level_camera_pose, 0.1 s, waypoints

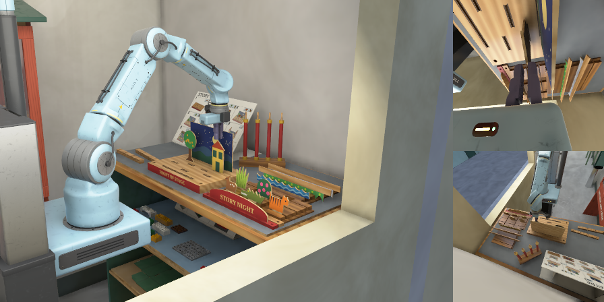R -22 424 1654, 0 100 0, 75 0 66, 8. Camera 603, 0 28 96, 100 -1 0
R495606664500600500575500566008

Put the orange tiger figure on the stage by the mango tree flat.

R504605646494600506576500566025
